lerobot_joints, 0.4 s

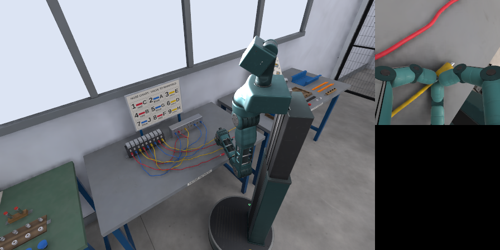R joints 59 -12 122 -7 -75 136, 149 -294 6, -45 -32 -83, -84 47 28, 6, tips 0 -11 136, 10 6 132, -10 6 136. Torso joints 717. Base. Camera 143 743 1030, 23 -75 -62, -97 -23 -8
{"j1.pos": 58.6, "j2.pos": -12.4, "j3.pos": 122.2, "j4.pos": -7.2, "j5.pos": -75.2, "j6.pos": 135.6, "grip.pos": 4, "thumb_x.pos": 0.0, "thumb_y.pos": -11.1, "thumb_z.pos": 136.5, "index_x.pos": 9.9, "index_y.pos": 5.7, "index_z.pos": 132.5, "middle_x.pos": -10.3, "middle_y.pos": 6.0, "middle_z.pos": 136.5, "t1.pos": 717.5, "forward.pos": 0.0, "left.pos": 0.0, "turn_left.pos": 0.0}

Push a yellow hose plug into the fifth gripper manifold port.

{"j1.pos": 58.6, "j2.pos": -11.5, "j3.pos": 126.4, "j4.pos": -7.2, "j5.pos": -80.0, "j6.pos": 135.1, "grip.pos": 0, "thumb_x.pos": 0.0, "thumb_y.pos": -6.9, "thumb_z.pos": 134.5, "index_x.pos": 8.8, "index_y.pos": 5.1, "index_z.pos": 134.3, "middle_x.pos": -5.3, "middle_y.pos": 3.0, "middle_z.pos": 133.6, "t1.pos": 717.4, "forward.pos": 0.1, "left.pos": 0.0, "turn_left.pos": 0.0}
